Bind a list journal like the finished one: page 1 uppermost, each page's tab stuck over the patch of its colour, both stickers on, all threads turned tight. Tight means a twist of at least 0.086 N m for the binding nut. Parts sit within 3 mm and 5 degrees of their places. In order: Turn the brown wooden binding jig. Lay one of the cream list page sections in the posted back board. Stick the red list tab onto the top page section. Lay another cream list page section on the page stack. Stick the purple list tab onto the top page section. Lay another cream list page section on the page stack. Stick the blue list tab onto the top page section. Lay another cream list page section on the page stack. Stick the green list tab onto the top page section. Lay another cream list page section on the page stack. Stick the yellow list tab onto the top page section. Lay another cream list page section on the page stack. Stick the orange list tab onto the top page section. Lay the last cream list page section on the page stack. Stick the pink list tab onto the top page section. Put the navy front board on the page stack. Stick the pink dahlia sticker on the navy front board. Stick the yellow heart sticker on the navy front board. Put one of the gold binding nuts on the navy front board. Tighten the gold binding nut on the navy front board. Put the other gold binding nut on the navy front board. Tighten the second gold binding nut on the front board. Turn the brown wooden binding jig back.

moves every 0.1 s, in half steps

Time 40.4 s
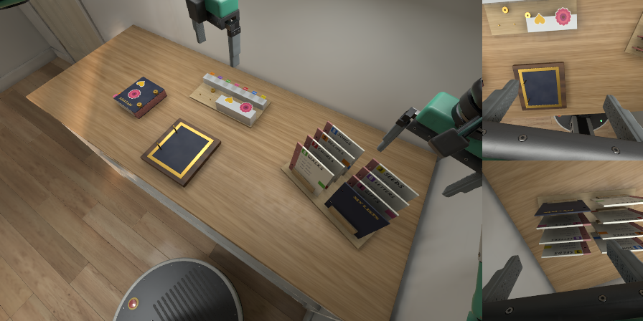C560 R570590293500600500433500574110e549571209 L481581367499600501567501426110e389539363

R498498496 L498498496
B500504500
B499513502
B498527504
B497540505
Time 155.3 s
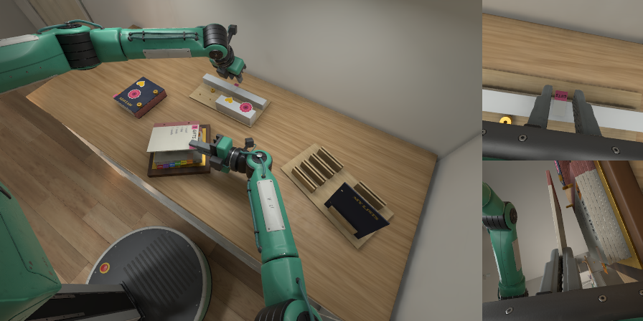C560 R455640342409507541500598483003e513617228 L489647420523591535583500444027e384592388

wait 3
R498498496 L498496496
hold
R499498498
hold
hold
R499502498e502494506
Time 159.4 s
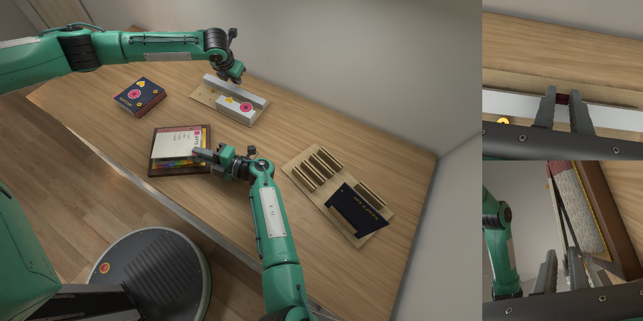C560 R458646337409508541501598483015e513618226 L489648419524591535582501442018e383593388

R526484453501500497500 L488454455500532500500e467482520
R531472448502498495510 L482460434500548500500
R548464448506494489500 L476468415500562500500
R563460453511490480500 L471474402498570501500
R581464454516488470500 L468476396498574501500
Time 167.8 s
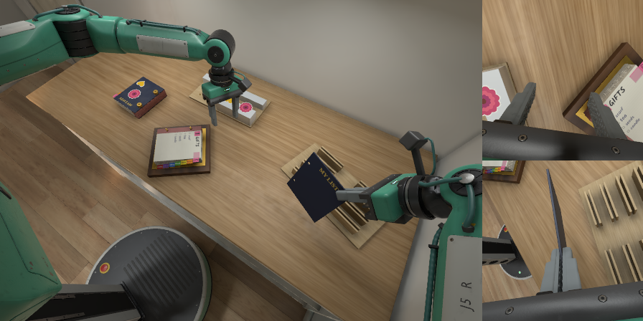C560 R544616293449579533582534546002e529576191 L482640367497597477420484442067e390582388

R397518549483514537500 L561494585517456519500
R395520550483514537500 L556500579516460517500
R393518550482514535500 L541510559512470513500
R395516550484516535500e499528539 L523522536507482508500
R392516553483516537500 L508524519505492502500
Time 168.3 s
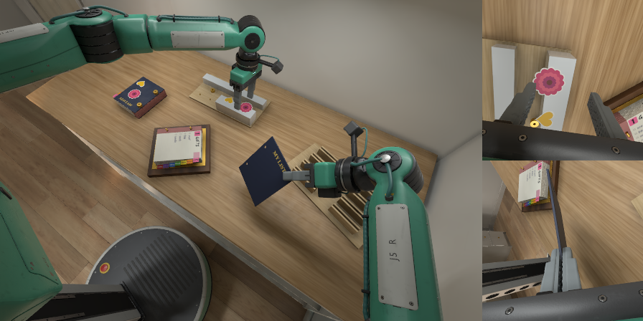C560 R517622307429563530570566528002e529584200 L496641384490598485445482418067e409578376

R396518551483516537500 L499518507
R396518551482514535500 L496510502
R396518551482514535500
R396518551482516535500
R400518552484516535500
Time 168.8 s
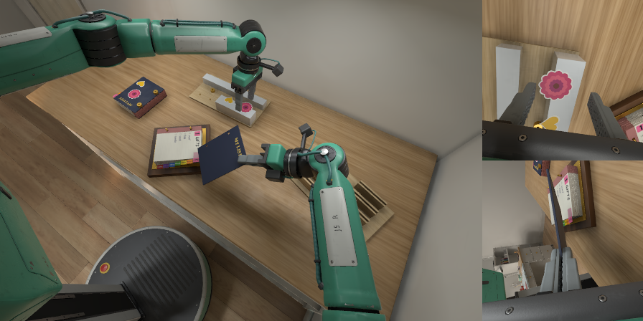C560 R490627321415541532546589507002e526595211 L496644386490599486446483418067e410579375

R398516553485516537500
R398516553483516537500
R400518552482514535500e471550544
R404518550483514533500
R421524543486514529500
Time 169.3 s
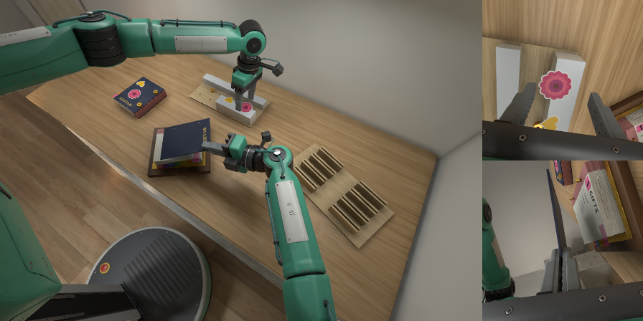C560 R464632336410517540514598488002e519608222 L496644386490599486446483418067e410579375

R438530532489510522500
R464530517495506513500
R481528508
R494518502
R497508499500500500500
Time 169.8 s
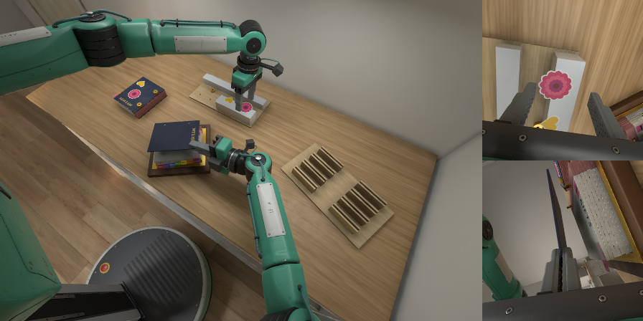C560 R455640341411509544501598483002e513617226 L496644385490599486446483418067e410579375

hold
hold
hold
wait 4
R497504497
R496512495
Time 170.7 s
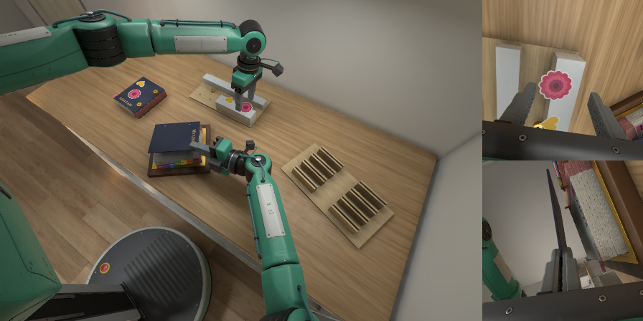C560 R456640341411509544501598483002e513617225 L496644386490599486446483418067e410579375

R496516495
R497514497500498500500
R497512499
R497510499
R497506499
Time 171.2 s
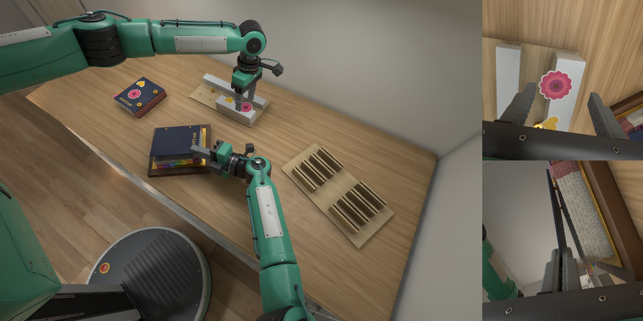C560 R455645340410509543501598482002e512619226 L496644386490599486446483418067e410579375

hold
hold
R497498499500500500510
R497498499500500500507
hold
hold
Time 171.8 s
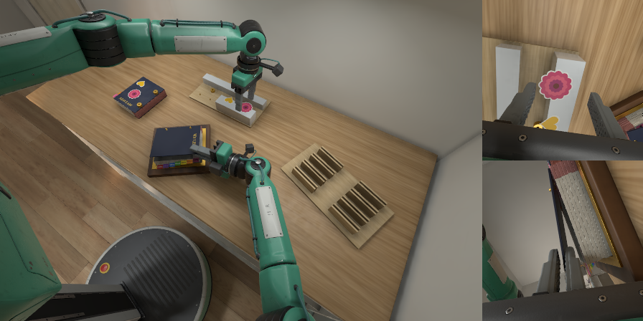C560 R455645340410509543501598482008e512619226 L496644386490599486446483418067e410579375

R500500500500500500506
hold
R497498499
hold
hold
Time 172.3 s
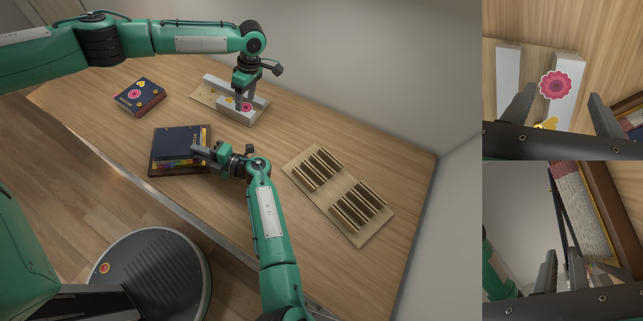C560 R455645340410509543501598482014e512619226 L496644386490599486446483418067e410579375

hold
L497506497
L498516496499500503500
L498522496
L498520496
L495516498
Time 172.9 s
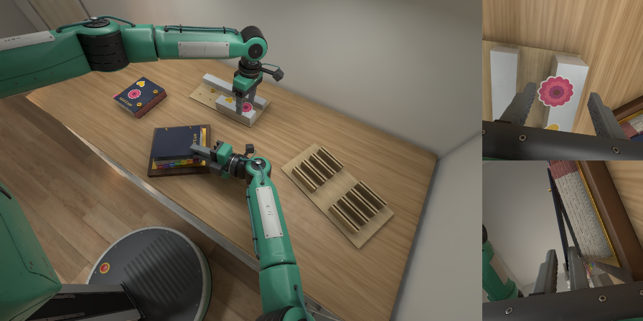C560 R455645340410509543501598482014e512619226 L497649385489598486446482418067e412581373

L494510496e508498494
L494502496e503498497
L495492493e502498499
L493488494
L493486494
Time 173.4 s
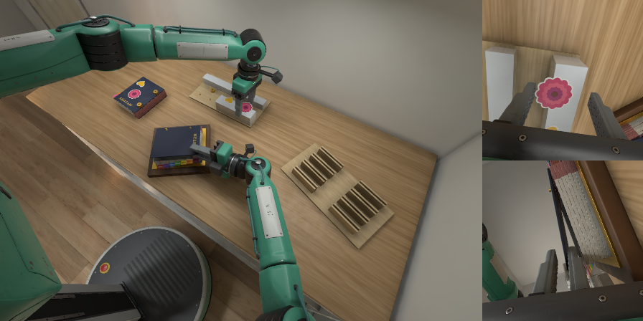C560 R455645340410509543501598482014e512619226 L496649384489598486446482418068e411580374

L493488492
L493488492
L495490493
L497494497500500500488
L500502500
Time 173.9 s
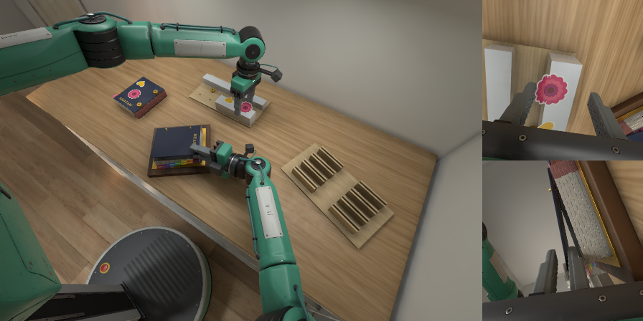C560 R455645340410509543501598482014e512619226 L495647383489598486446482418064e410580375

L502506506500500500479
L504506509
L503502512500500500487
L505500511
L505500511500500500487
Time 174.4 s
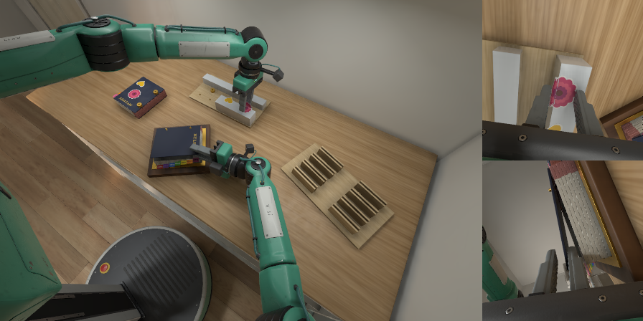C560 R455645340410509543501598482014e512619226 L497649386488598486446482418030e413580372

L505500511
L503500512502500499483
L502500506
L499500503
hold
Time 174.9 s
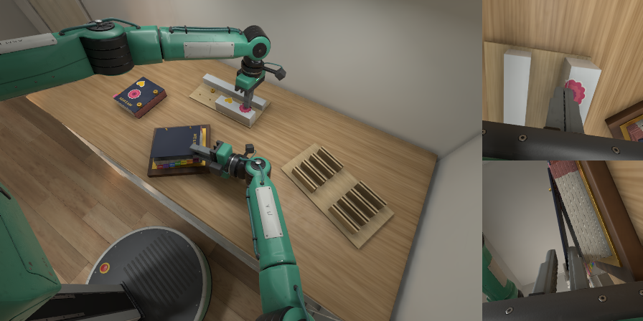C560 R455645340410509543501598482014e512619226 L499649388488598486445482418000e416580369

hold
L497502503
L497506503
L497506503498498496500
L497504503498498494500
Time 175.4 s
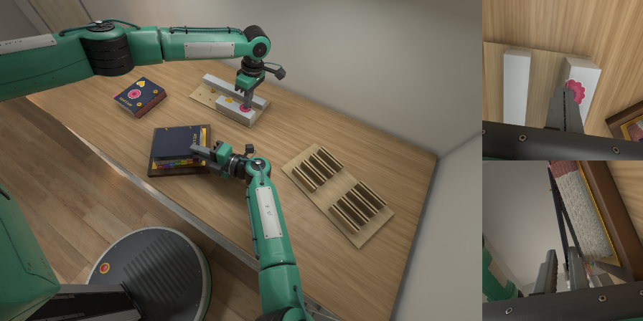C560 R455645340410509543501598482014e512619226 L499649388489598485445481418000e417580368

L497502503495498489500
L497500503491498484500
L497496503491500482500
L496490500491500484500
L497482497
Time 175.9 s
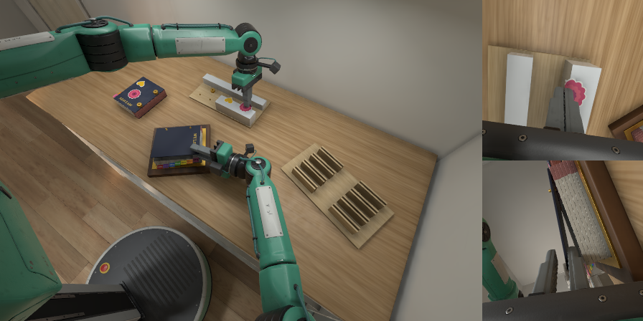C560 R455645340410509543501598482014e512619226 L499649389501597478443482420000e409582375

L497480497502500499500
L498484496503500503500
hold
hold
hold
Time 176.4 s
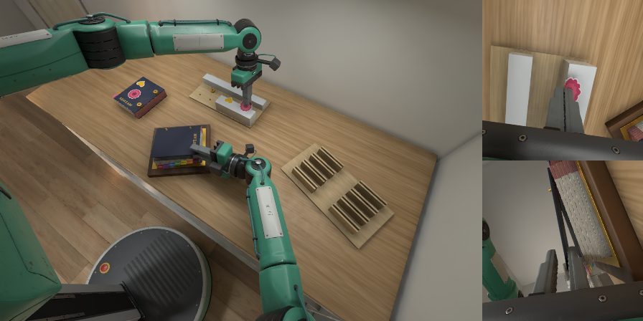C560 R455645340410509543501598482014e512619226 L499646388500598478444482419000e408581376

L496498500
hold
L495498498
hold
hold
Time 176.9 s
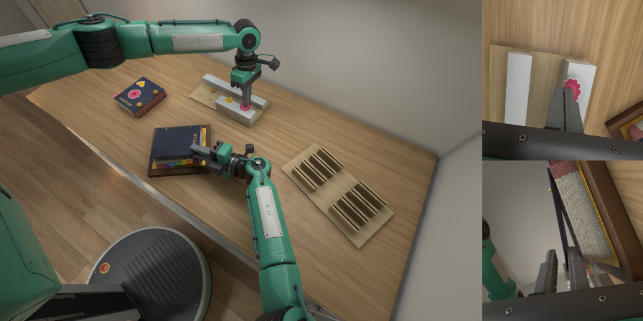C560 R455645340410509543501598482014e512619226 L498646388500598478444482419000e408581376

hold
R501498493 L497488499
R505498485 L497478497500498500500
R513498473 L490464491501490502500
R517494463 L479456481501478502500e471482529
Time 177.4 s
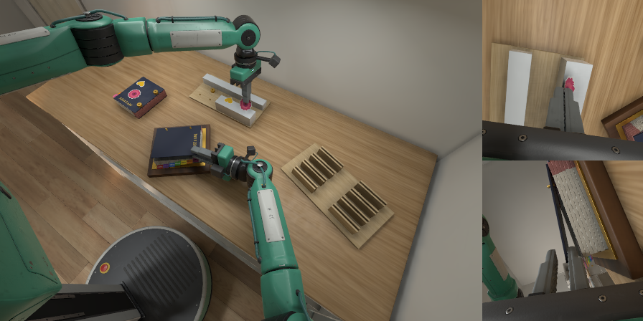C560 R457645337410509543501598482014e512619223 L498643388500598479446482418000e406580378

R521480457 L462456466502458504500e443484545
R526462453500500500540 L445462456502440506500e425494550
R530442453500500500540 L435468447501430508500e423498545
R533426454500500500540 L433470441501424508500e427496539
R535420460500500500520 L432474439501422508500e435496531
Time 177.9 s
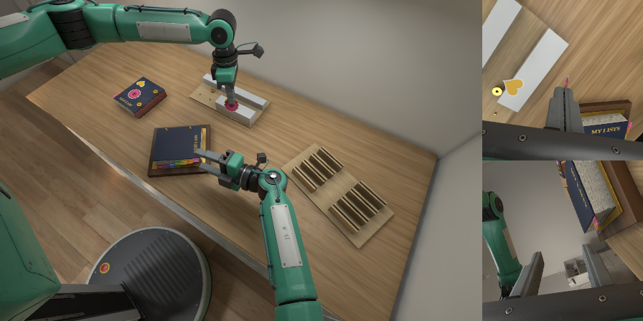C560 R464634325410509544501598482057e518611209 L484633377506599484496484401000e387577391

R535426464 L432478439502420510500e441498524
R525444472 L434488445502420510500e453500517
R515464483 L437500448502420510500e464502513
R505482491 L441508451502420510500
R501494497 L442514453504420509500
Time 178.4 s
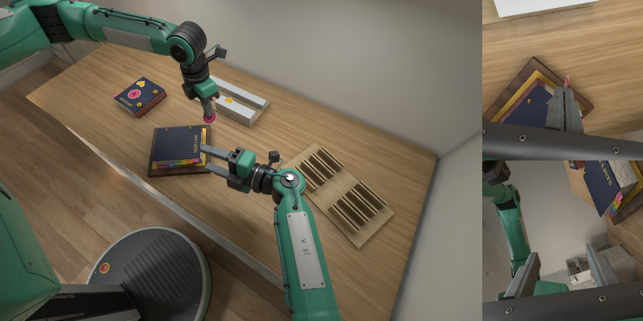C560 R470621319410509544501598482060e521604202 L469631364508599492559489420000e375577396

L442516453504422509500
L442516453501422508500
L442512454501424508500
L442508454504428509500
L452510461503440507500e495510498
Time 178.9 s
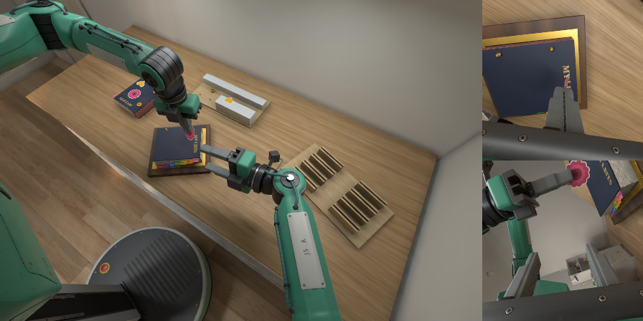C560 R470621319410509543501598482060e521604202 L452636351503600501599497484000e370582396

L464516471502456506500
L481518484502476504500
L491516493499490503500
L497508497
hold
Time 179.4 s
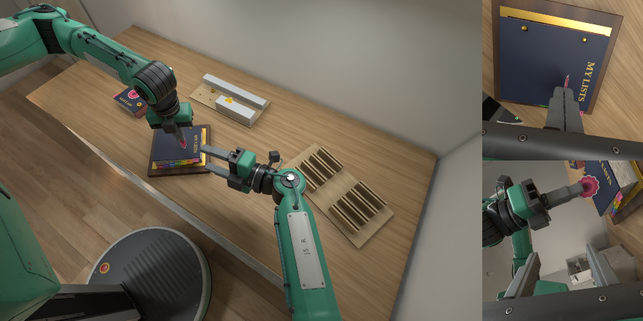C560 R470621319410509543501598482060e521604202 L448640347500600502600500506000e369584396

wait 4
L500498500
hold
hold
hold
L505500502
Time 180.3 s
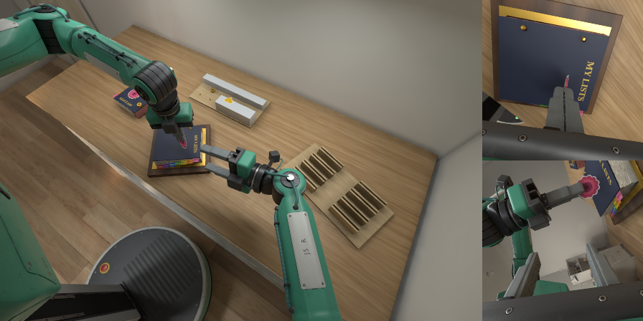C560 R470621319410509544501598482060e521604202 L448640347500600502600500506000e369584396

L511502506
L510504504
L504506500499500498500
L495506498
L487506499
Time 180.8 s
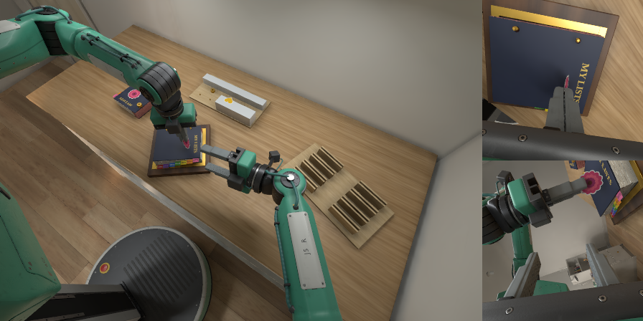C560 R470621319410509543501598482060e521604202 L449641348501600502600499506000e370585395

L480506499
L478508498
L480514498
L481518497
L481518497
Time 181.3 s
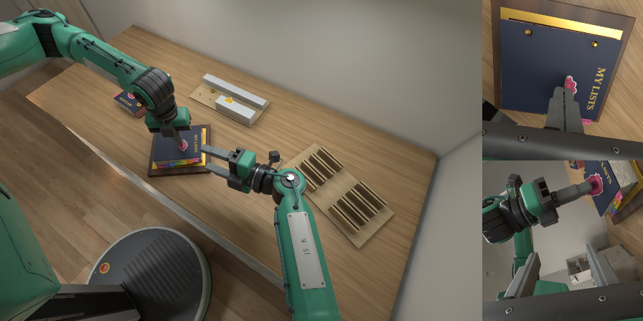C560 R470621319410509544501598482060e521604202 L445645348501600502600499506000e366587396

L484518498
L489520500
L496518500
L497514499
L497510497
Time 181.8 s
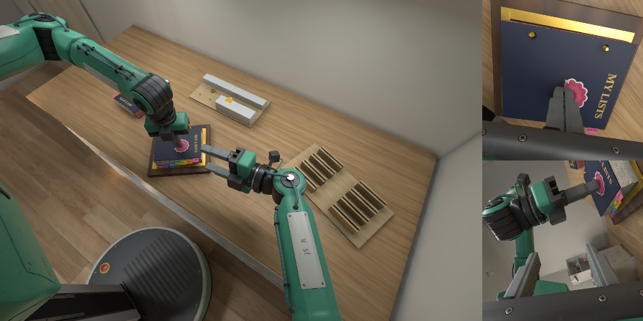C560 R470621319410509544501598482060e521604202 L443649348501600502600499506000e364589396

hold
L497504499
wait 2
L497500499
L497496499498500501514
L497496499
hold
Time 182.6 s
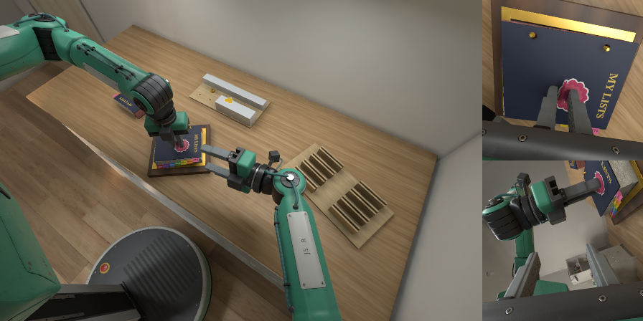C560 R470621319410509543501598482060e521604202 L443649348500600501600500506014e363589396

hold
L499496498
L499488498
L500482500
L502478499
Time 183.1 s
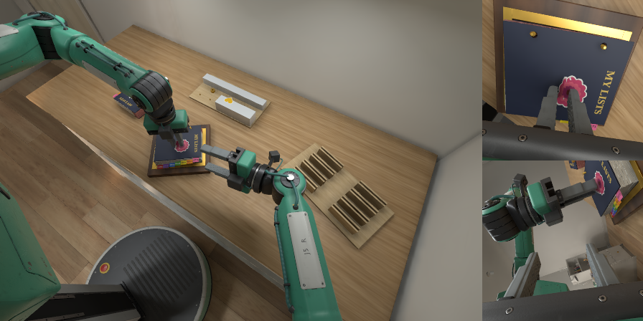C560 R470621319410509544501598482060e521604202 L443647348500600501600499505014e364588396

L504478498500500500486e512486502
L508490499
L509506501
L504516498
L499520498
